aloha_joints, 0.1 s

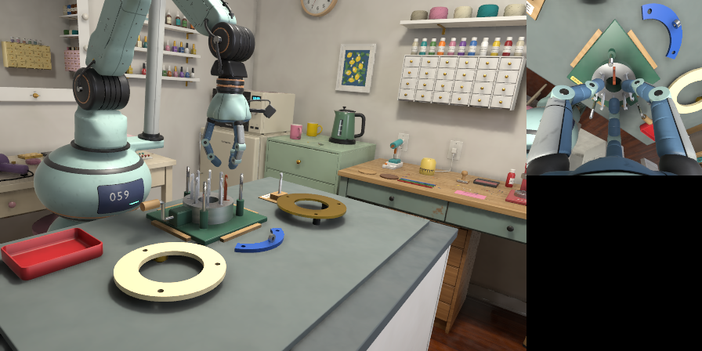R joints -3 21 103 0 50 77, 479 28 156, 1 0 -100, 28 -96 0, 29, tips 0 -25 147, 18 11 147, -18 10 147. Torso joints 310. Base. Camera 1036 -553 334, -59 76 -25, 78 63 7
[-0.056, 0.366, 1.802, -0.002, 0.875, 1.347, 0.20, 0.000, -0.025, 0.147, 0.018, 0.011, 0.147, -0.018, 0.010, 0.147, 0.310, 0.000, 0.000, 0.000]

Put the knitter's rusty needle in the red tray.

[-0.057, 0.368, 1.808, -0.004, 0.867, 1.367, 0.07, 0.000, -0.019, 0.145, 0.011, 0.006, 0.144, -0.011, 0.006, 0.143, 0.310, 0.000, 0.000, 0.000]
